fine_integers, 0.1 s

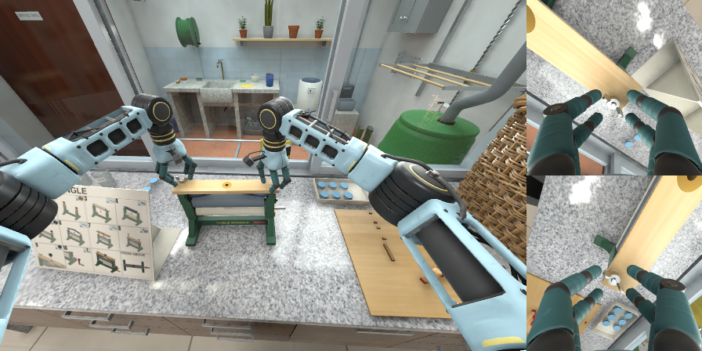R 551 -37 252, 1 0 -100, 88 48 1, 33, tips 19 -24 131, 19 24 131, -19 24 131, -19 -24 131. L 583 266 253, 0 -1 -100, -62 79 0, 32, tips 19 24 131, 19 -24 131, -19 -24 131, -19 24 131. Base. Camera 141 0 631, 76 -1 -65, -2 -100 0
55105,-3665,25220,15920,26994,60,3250,1854,-2421,13060,1857,2449,13086,-1857,2442,13080,-1857,-2426,13071,58319,26600,25329,10255,-29640,92,3240,1856,2412,13112,1857,-2448,13078,-1857,-2430,13103,-1857,2428,13084,0,0,0

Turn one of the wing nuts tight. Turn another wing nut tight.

55186,-3634,25280,6680,30642,85,2444,1854,-2027,13060,1857,2051,13086,-1857,2046,13080,-1857,-2028,13071,58329,26618,25362,19005,-24916,84,2340,1856,1919,13112,1857,-2052,13078,-1857,-1935,13103,-1857,2032,13084,0,-2,-3
